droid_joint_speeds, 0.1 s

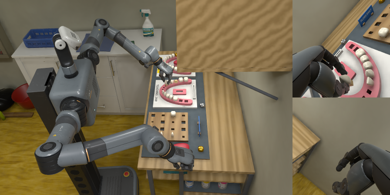R joints 85 114 -85 120 88 -50 30, 539 -430 330, 0 -1 -100, 100 -1 0, 13, tips 17 26 123, 25 66 125, 6 44 75, -13 40 67. L joints 34 99 -60 122 71 -25 19, 519 345 128, 1 0 -100, -90 43 -1, 6, tips 16 -29 123, 25 -59 125, 6 -44 65, -13 -41 57. Torso joints 769. Camera 473 -1008 1270, -6 73 -69, 100 -1 -9

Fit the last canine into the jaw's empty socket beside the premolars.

[0.00, 0.00, 0.01, 0.03, -0.02, -0.01, 0.03, 0.86, 0.000, 0.000, 0.000, 0.000, 0.000, 0.000, 0.000, 0.000, 0.000, 0.000, 0.000, 0.000, -0.03, -0.07, 0.01, -0.49, 1.39, 0.01, -1.73, 1.00, 0.000, 0.000, 0.000, 0.000, 0.000, 0.000, 0.000, 0.000, 0.000, -0.001, -0.013, -0.011, 0.000]
